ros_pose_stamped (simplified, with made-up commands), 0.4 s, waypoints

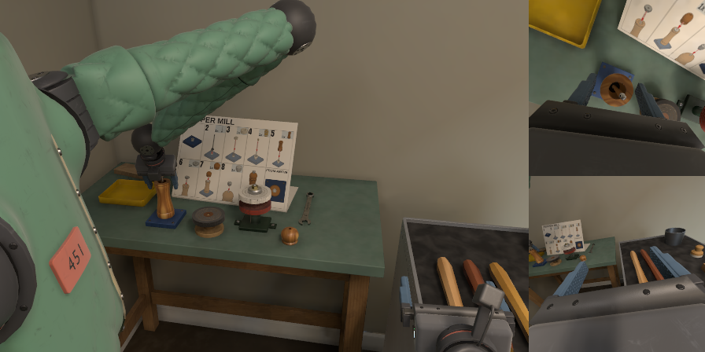R 649 16 289, 42 91 -7, 91 -41 8, 110. L 215 820 125, 11 44 -89, 97 -23 0, 70. Base. Camera 273 -435 721, 19 89 -42, 98 -21 -1
right_pose: {position: {x: 0.6490, y: 0.0157, z: 0.2893}, orientation: {x: -0.599, y: -0.421, z: -0.588, w: 0.343}}
right_gripper: {position: 0.1100}
left_pose: {position: {x: 0.2154, y: 0.8205, z: 0.1254}, orientation: {x: -0.763, y: -0.602, z: -0.184, w: 0.145}}
left_gripper: {position: 0.0698}
base: {forward: 0.0000, left: 0.0000, turn_left: 0.000}

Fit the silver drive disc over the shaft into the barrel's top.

right_pose: {position: {x: 0.6488, y: 0.0154, z: 0.2895}, orientation: {x: -0.599, y: -0.421, z: -0.588, w: 0.343}}
left_pose: {position: {x: 0.2145, y: 0.8336, z: 0.1846}, orientation: {x: -0.763, y: -0.602, z: -0.185, w: 0.145}}
